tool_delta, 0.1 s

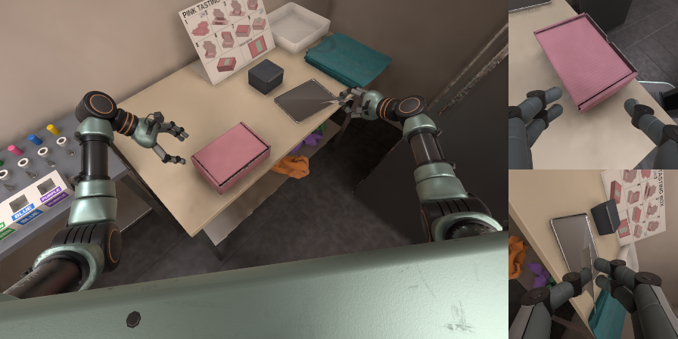R 310 585 604, -50 50 71, -10 -85 52, 2, tips 0 -10 144, 12 9 146, -12 10 147. L -225 587 405, 64 76 7, 13 -2 -99, 74, tips 0 46 146, 12 -45 146, -12 -45 147. Base. Camera 747, 0 87 49, 100 0 0

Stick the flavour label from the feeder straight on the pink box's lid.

R500500500500500500501t500500500i500499500m500499500 L500500500500500500501t500500500i500500500m500500500 B500500500
